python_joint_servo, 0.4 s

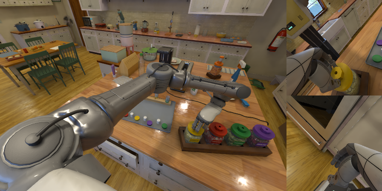R joints 0 16 -74 22 -129 43 3, -19 -319 471, 0 1 -100, -93 -37 0, 30, tips 15 28 134, 25 74 135, 6 74 135, -11 74 131. L joints 85 19 -79 69 118 -105 -125, 589 8 1082, 0 1 -100, 98 -22 0, 30, tips 15 -28 134, 24 -76 136, 5 -71 135, -12 -46 60. Torso joints 893. Base. Head 35 40. Camera 125 45 1602, 62 44 -64, 57 -82 0
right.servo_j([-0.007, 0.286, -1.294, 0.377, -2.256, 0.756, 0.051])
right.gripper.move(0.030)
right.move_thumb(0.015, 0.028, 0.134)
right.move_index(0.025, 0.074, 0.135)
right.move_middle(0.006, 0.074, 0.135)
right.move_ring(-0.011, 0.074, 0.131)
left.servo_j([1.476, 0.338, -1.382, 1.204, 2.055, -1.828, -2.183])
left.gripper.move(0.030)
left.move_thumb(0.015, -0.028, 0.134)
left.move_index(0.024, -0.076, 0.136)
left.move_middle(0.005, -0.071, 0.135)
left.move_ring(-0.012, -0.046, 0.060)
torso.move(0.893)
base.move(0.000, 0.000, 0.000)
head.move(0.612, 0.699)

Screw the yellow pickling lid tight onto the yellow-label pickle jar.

right.servo_j([-0.006, 0.284, -1.296, 0.373, -2.254, 0.755, 0.049])
left.servo_j([1.505, 0.337, -1.432, 1.203, 2.081, -1.817, -2.234])
left.gripper.move(0.032)
left.move_thumb(0.015, -0.027, 0.134)
left.move_index(0.024, -0.077, 0.136)
left.move_middle(0.005, -0.072, 0.135)
